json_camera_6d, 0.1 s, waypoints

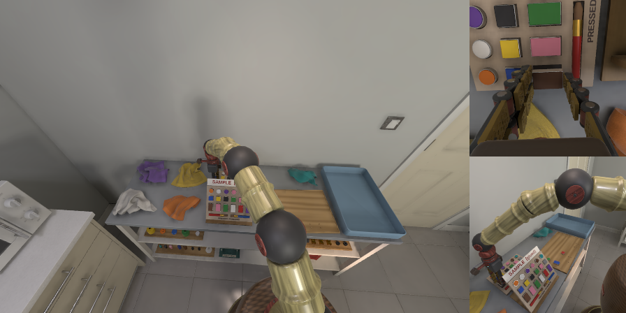R -123 150 1119, 0 72 69, -6 69 -72, 41. Base. Camera 1742, 0 -72 -69
{"arm": {"position": [-0.123, 0.150, 1.119], "rotation": [0.998, 0.048, -0.043, -0.064, 0.691, -0.720], "gripper": 0.041}, "base": [0.000, 0.000, 0.000]}

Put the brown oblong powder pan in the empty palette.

{"arm": {"position": [-0.122, 0.165, 1.132], "rotation": [0.998, 0.047, -0.044, -0.064, 0.691, -0.720], "gripper": 0.036}, "base": [0.000, 0.000, 0.000]}
